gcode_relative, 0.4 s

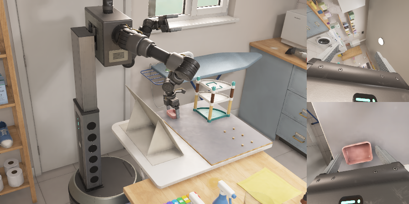R 336 -357 936, 22 1 -97, 6 -100 0, 100. L 521 -29 1398, 76 -62 20, -46 -29 84, 110. Base. Camera -622 -1909 2010, 41 77 -48, 89 -44 4

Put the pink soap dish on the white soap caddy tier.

T1 G91 G1 X0.1 Y-0.8 Z-0.5 A0.0 B0.0 C0.0 S69.3
